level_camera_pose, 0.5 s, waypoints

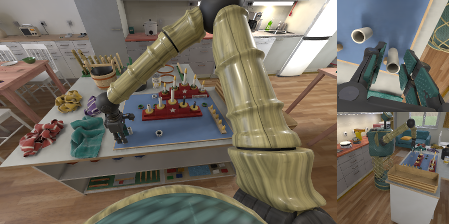R -241 532 376, 0 100 0, 12 0 -99, 35. Base. Head -20 43. Camera 592, 0 68 73, 100 0 0
R440633344500600500512500401035 B500500500 E500500

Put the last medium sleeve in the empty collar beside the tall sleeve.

R440633344500600500511500401014
